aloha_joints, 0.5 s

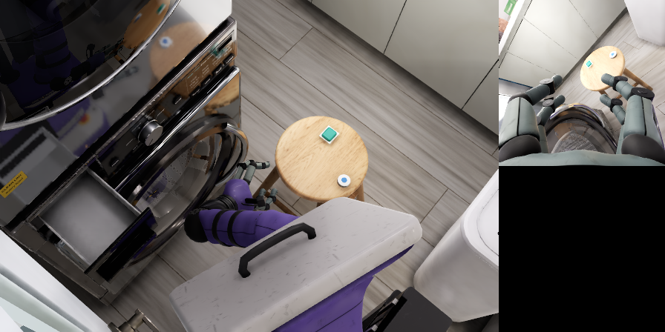R joints -32 -9 -18 145 118 -81 95, 290 -168 732, -1 -88 -47, -69 35 -63, 58, tips 18 -36 146, 18 37 147, -18 38 146, -18 -37 147. Torso joints 146. Camera -27 323 2112, 24 -33 -91, -75 -66 4
[-0.558, -0.149, -0.308, 2.532, 2.061, -1.409, 1.655, 0.46, 0.018, -0.036, 0.146, 0.018, 0.037, 0.147, -0.018, 0.038, 0.146, -0.018, -0.037, 0.147, 0.146]

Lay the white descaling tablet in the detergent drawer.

[-0.253, 0.110, -0.620, 2.531, 1.855, -0.992, 1.394, 0.46, 0.018, -0.037, 0.146, 0.018, 0.038, 0.146, -0.018, 0.037, 0.146, -0.018, -0.037, 0.147, 0.146]
